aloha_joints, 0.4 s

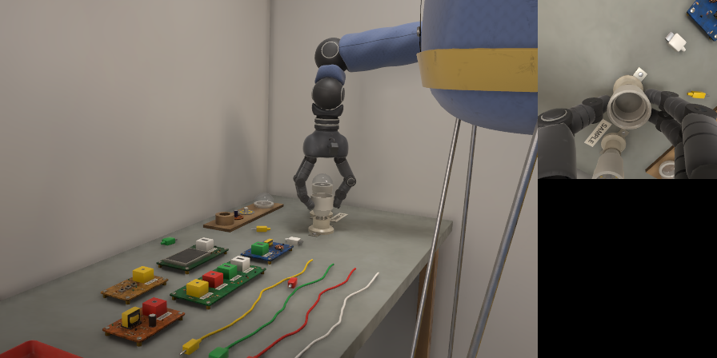R joints -26 68 15 100 -81 -22 66, 440 -741 81, 1 0 -100, 91 41 1, 45, tips 0 -34 176, 15 34 178, -15 34 178. Torso joints 901. Base. Camera 137 569 408, 32 -93 -20, -94 -33 2
[-0.451, 1.194, 0.263, 1.741, -1.406, -0.376, 1.151, 0.30, 0.000, -0.034, 0.176, 0.015, 0.034, 0.178, -0.015, 0.034, 0.178, 0.901, 0.000, 0.000, 0.000]

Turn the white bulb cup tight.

[-0.457, 1.210, 0.252, 1.743, -1.392, -0.366, 1.847, 0.20, 0.000, -0.021, 0.172, 0.015, 0.023, 0.176, -0.015, 0.024, 0.175, 0.901, 0.000, 0.000, 0.000]
